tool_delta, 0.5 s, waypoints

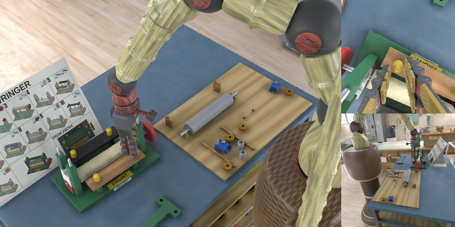R -163 1137 974, 0 100 0, -32 0 -95, 25. Base. Camera 2110, -3 71 70, 100 4 0

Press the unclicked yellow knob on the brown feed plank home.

R499504497500500500475
